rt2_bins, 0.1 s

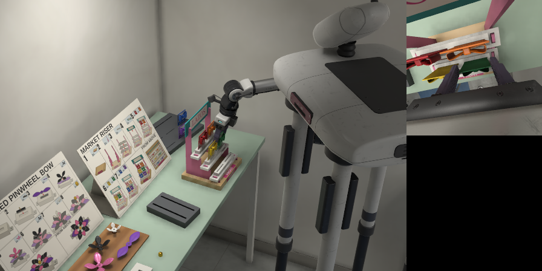R 622 243 936, 16 18 -97, 75 -66 0, 64. Base. Camera -1135 778 2113, 81 -22 -54, -26 -97 0

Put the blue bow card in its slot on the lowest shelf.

0 127 124 137 128 128 128 77 128 128 128
